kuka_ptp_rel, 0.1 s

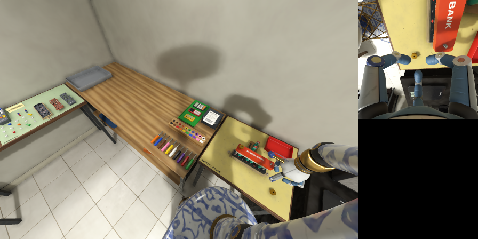R joints 11 10 -3 128 1 43 20, 390 -83 908, 0 0 -100, 82 -57 1, 34, tips 0 -25 133, 22 13 133, -22 12 133. Torso joints 485. Base. Camera 1 196 1505, 51 38 -77, 59 -81 0

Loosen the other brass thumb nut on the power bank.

PTP_REL {A1 -3.89, A2 1.06, A3 -0.04, A4 -1.44, A5 -0.02, A6 0.81, A7 14.67}
GRIP(34.4)
